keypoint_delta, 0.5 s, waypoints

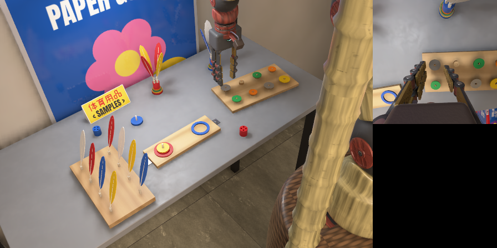R 75 798 1043, 0 100 0, 88 0 47, 43. Base. Camera 873, -5 70 72, 100 7 0

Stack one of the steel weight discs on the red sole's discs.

R500525499499500503499500502 B500500500
